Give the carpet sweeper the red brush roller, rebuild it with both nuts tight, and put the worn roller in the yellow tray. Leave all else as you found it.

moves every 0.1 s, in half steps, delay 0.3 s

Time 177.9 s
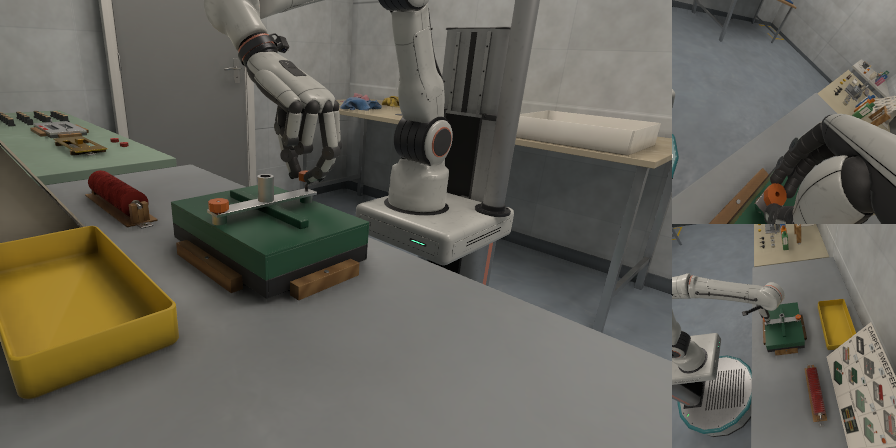C521 R488548440501600499586499449019t522545676i533589678m509584677r485561579l469559572e535466519

hold
hold
R505492462500526500500
R506486422500552500500
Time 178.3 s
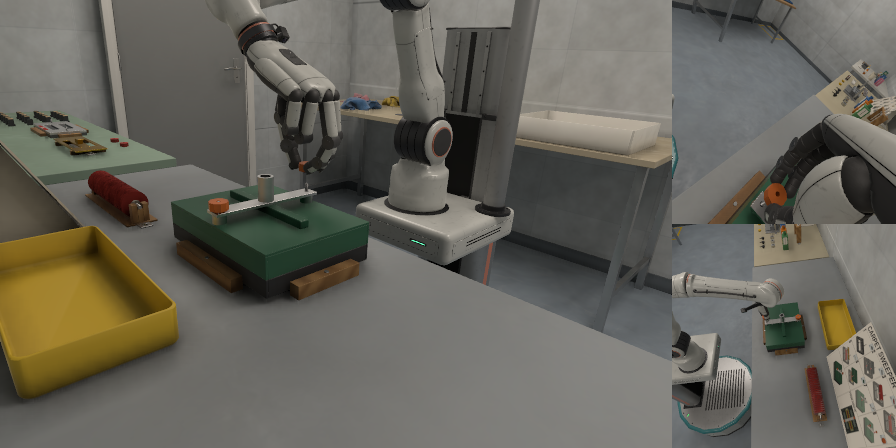C521 R488545440500600499586499449020t522545676i534589677m508584677r485561579l469559572e535466519

R509492407500560500500t500508498i499497499
R509504407498562501500t500509497i499496499m500495498
R509510407497562503500t500511497i499495499
R509510407494562502500t500510497
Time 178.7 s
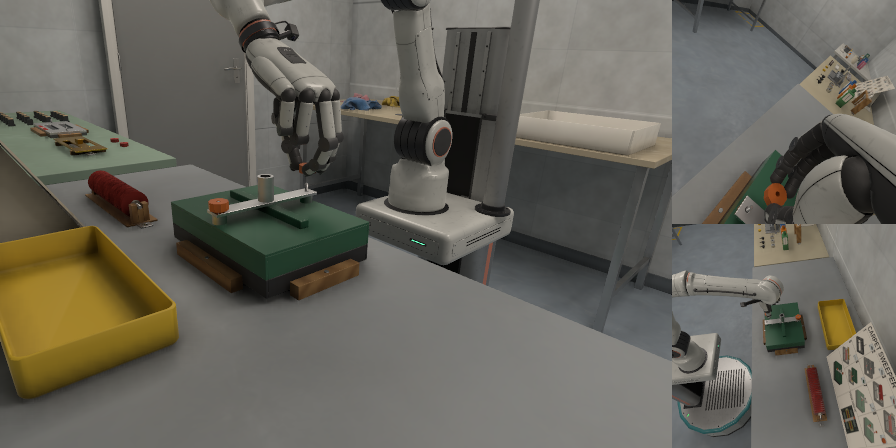C521 R489544429501600501571500429020t522545676i534589677m508584677r485561579l469559572e536466518

R509512410493560504500
R508514416494556505500
R509518420494554505500
R507522424494550505500
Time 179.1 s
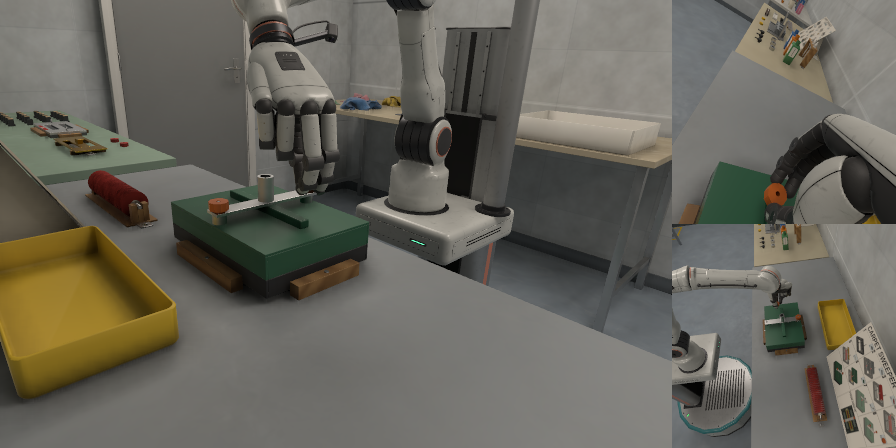C521 R491546411502600503536502407019t522546676i533589678m508584677r485561579l469559572e538466516

R507528430495548504500
R506538432495546504500
R506548435495542504500
R507560440495538504500
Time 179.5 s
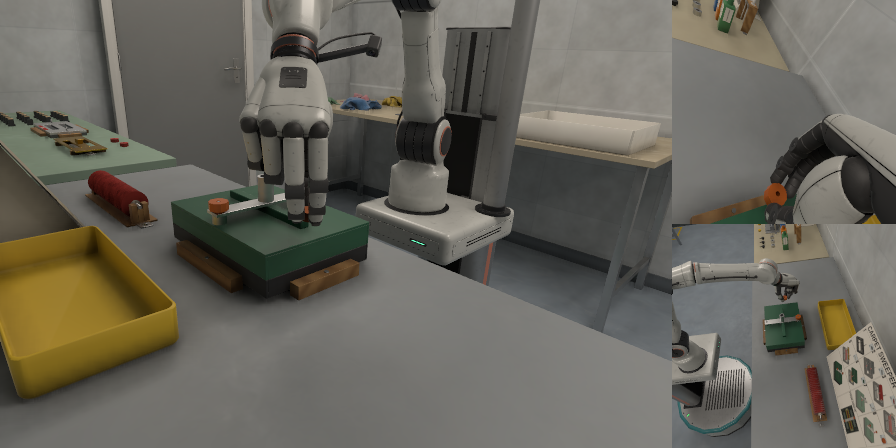C521 R492551393502600502496502400019t522546676i533589678m508584677r485561579l469559572e540466512

R506570448495534504500
R504566468497522503500
R503560485497510503500
R500544497
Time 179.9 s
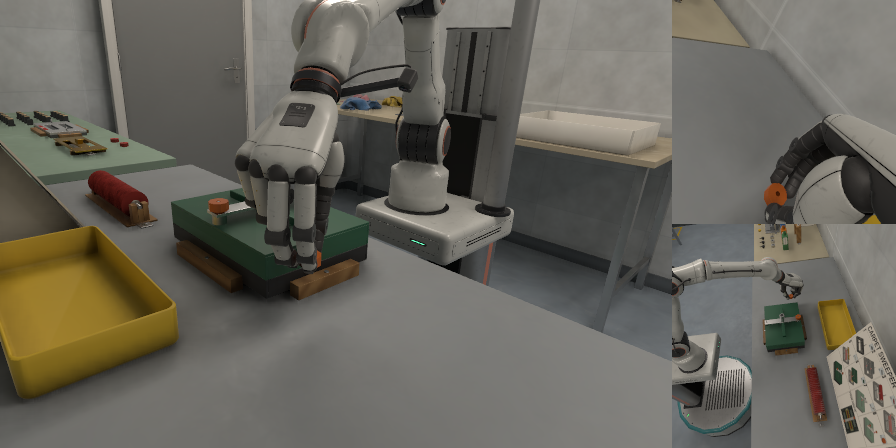C521 R493562379502600502464502407019t522546676i533589678m508584677r485561579l469559572e540470502

R501528502
R500514503
Rt498506499i500497500m500496499
R500500503i500497499
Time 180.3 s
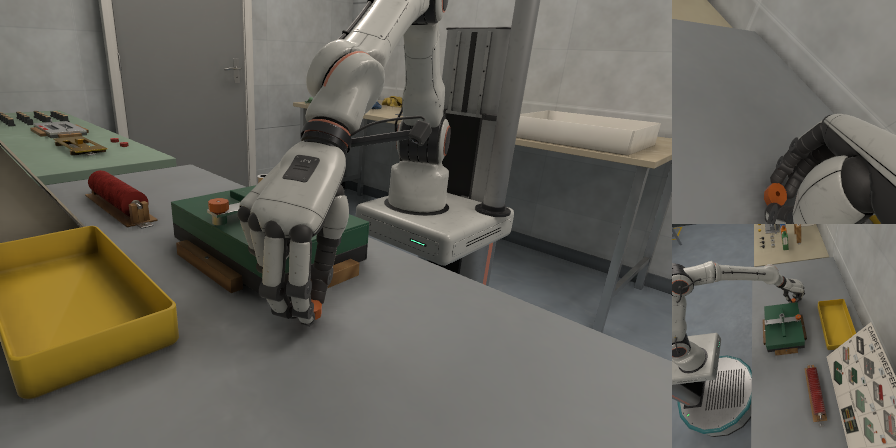C521 R494575374501600501455501411019t522546676i533589678m508584677r485561579l469559572e539474495

Rt499508498m500495498
Rt499507498m500496498
Rt500503499i500499500m500498499
Rt500499500i500500501m500501500
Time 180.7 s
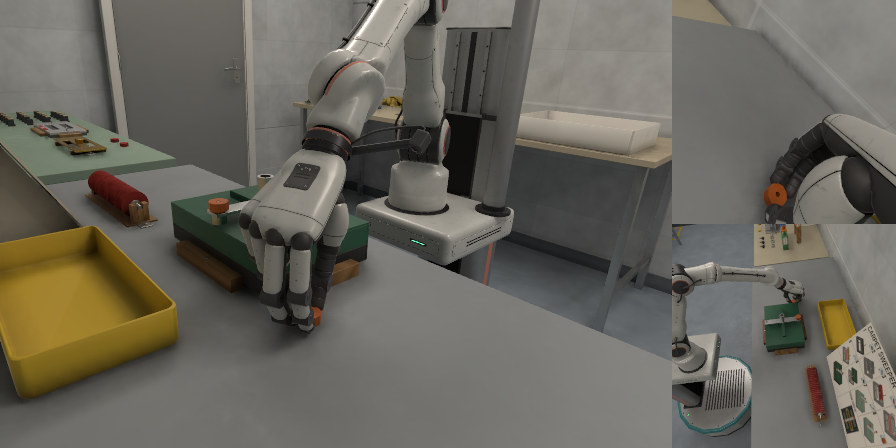C521 R494577374501600500455500411020t521545676i534589678m508584678r485561579l469559572e539474495

Rt500498500i500501500m500501500
Rt500498500i500502500m500502500
Rt500498500i500503500m500503500
Rt500494500i500506500m500507500r500499501l500499501
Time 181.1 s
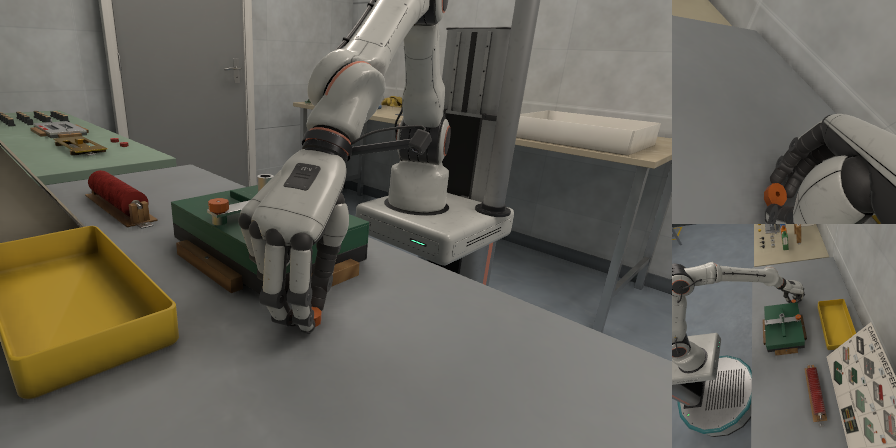C521 R494577374501600500455501411021t521545676i534589678m509585678r485561579l469559572e539474495

Rt500489500i500511500m500511500r501496504l501498505
Rt500488501i500511500r500497509l501498504
Rt500490501i500508500r500500506l501498508
R500496503t500493501i500505500r500500504
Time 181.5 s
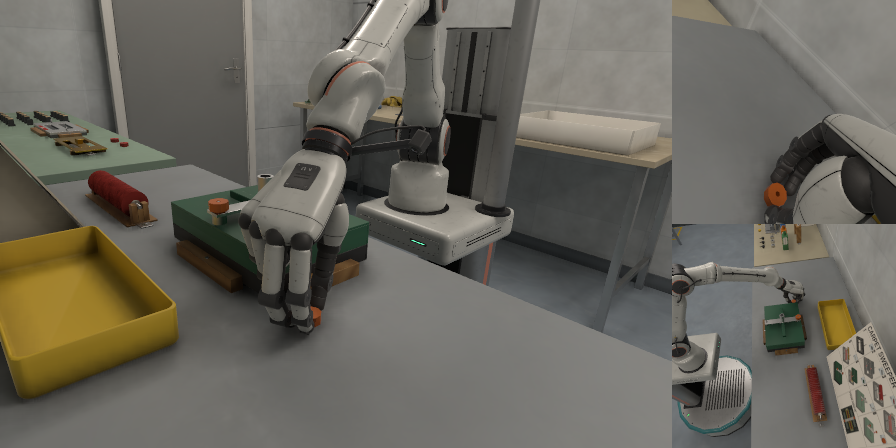C521 R494577374501600500455500411027t521542676i534592678m509589678r485561580l469559572e539474495

R499470506500504500500i500498500r500500503l500500504
R495438509500510500500t500498500i500495500r500500503l501500503
R486414517498526501500t500505500i500495500r500500503
R476412528500542500500t500506500r500500503l501500502
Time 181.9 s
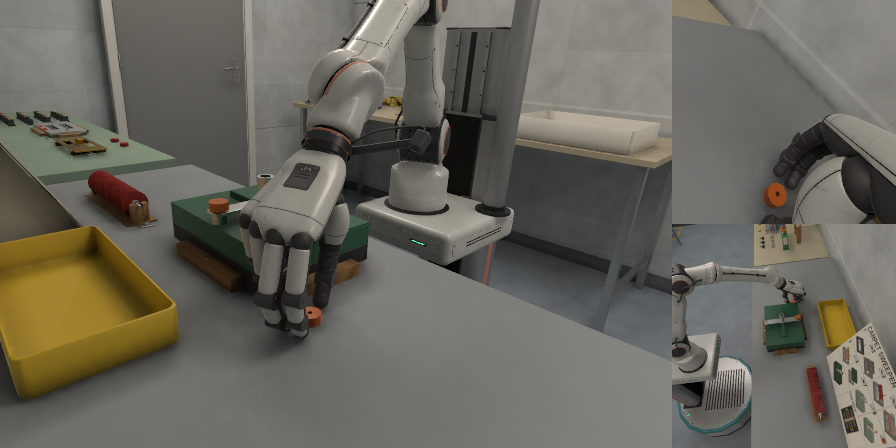C521 R494577374501600500455501411049t521531677i534604678m509598678r486558588l469556581e539474495

R470420535502554499500
R465434539503562500500r500499502
R465454539503564503500
R464466538503562503500
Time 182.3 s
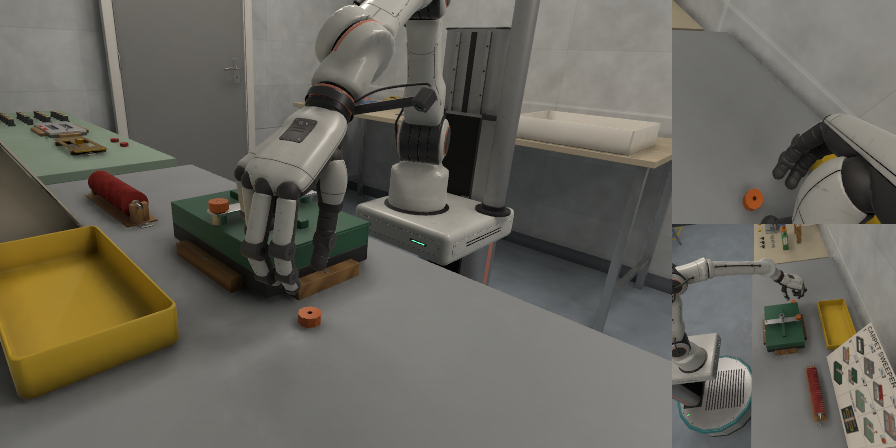C521 R491562377501600499439500421044t521533677i534599678m509598678r486558592l470556584e542470501

R464474538503564500500
R465480539504564499500
R465482539506562501500
R463482541504562502500
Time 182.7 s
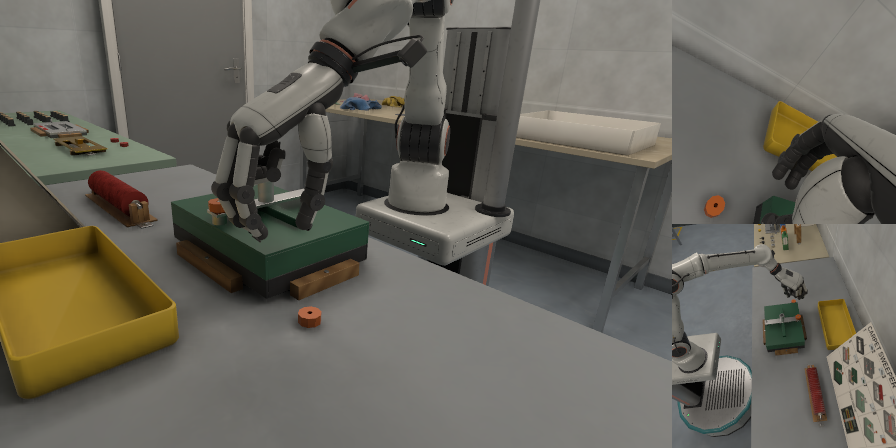C521 R483551385501600498409500458043t521534677i534599678m509598678r486557594l470556584e544470502

R463482541504564502500
R465484539504564499500
R465486539504562499500
R463490541503562500500
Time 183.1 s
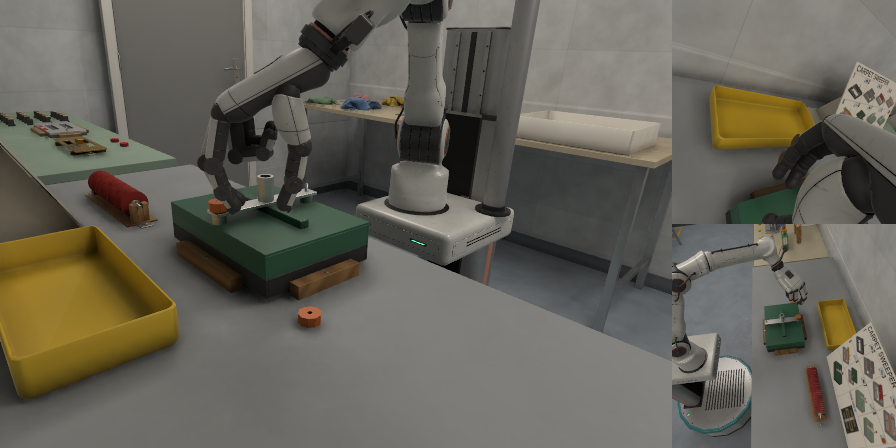C521 R475546393501600498400501505043t521534677i534599678m509598678r486557594l470556584e542473496

R465494539503562500500
R465500539504564499500
R463510541503564497500
R465520539503560497500
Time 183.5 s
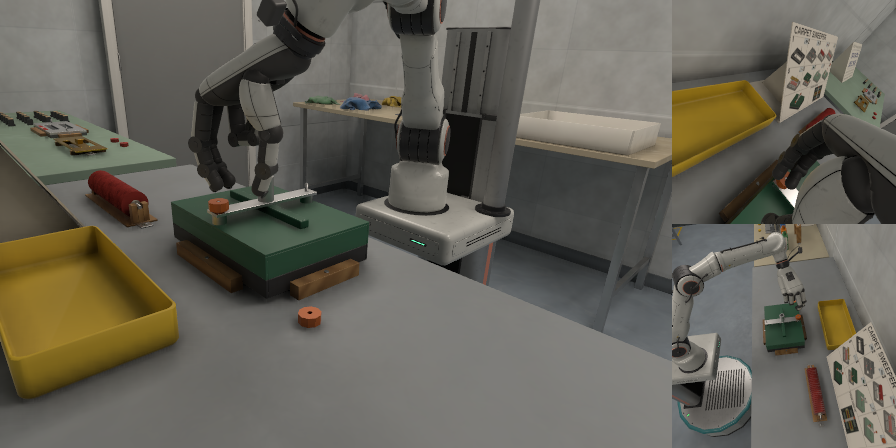C521 R467543402500600498417501556043t521534677i534599678m509598678r486557594l470556584e534482484

R476532530503542497500
R490544516502522499500
R498540510502510499500
R499528506
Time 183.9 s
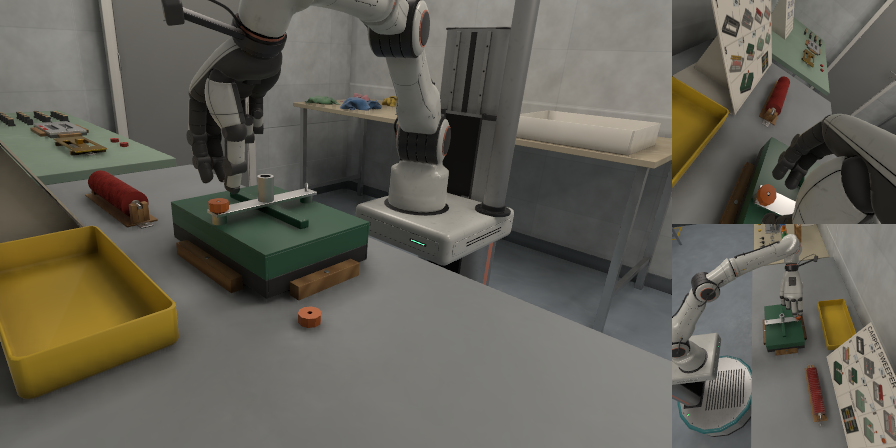C521 R460544409500600499447501585043t521534677i534599678m509598678r486557594l470556584e527491477

R500514503
R500504503
hold
hold
